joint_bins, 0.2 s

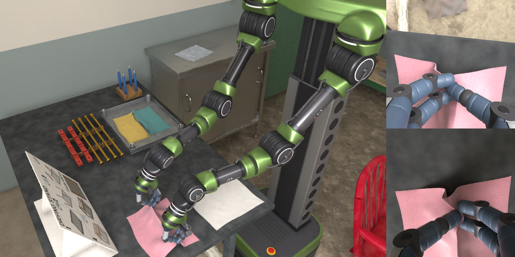R joints -15 40 48 -16 -50 -154, 744 -70 854, 0 0 -100, -100 8 0, 0, tips 0 5 141, 12 16 145, -12 16 145. L joints -9 37 53 -6 -50 -170, 745 129 853, 0 0 -100, 100 -2 0, 0, tips 0 3 141, 12 -4 142, -12 1 146. Torso joints 654. Base. Camera 1121 770 1918, -46 -65 -61, -81 58 0

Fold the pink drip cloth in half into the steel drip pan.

128 128 128 128 128 128 0 128 128 128 128 128 128 128 128 128 128 128 128 128 128 128 0 128 128 128 128 128 128 128 128 128 128 128 128 128
